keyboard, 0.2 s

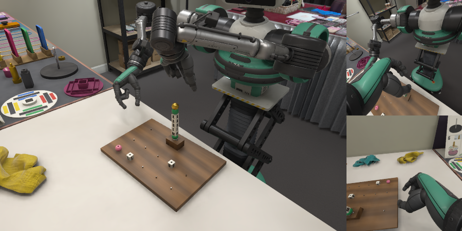R -148 465 742, 28 74 -61, -90 -2 -43, 18, tips 15 24 124, 15 69 125, 7 43 74, -10 40 66, -21 39 59. L 51 321 624, 37 93 5, 15 0 -99, 32, tips 15 -23 124, 24 -70 125, 6 -70 125, -10 -40 66, -22 -39 59. Camera 557, 0 57 82, 100 0 0

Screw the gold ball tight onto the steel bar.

esc
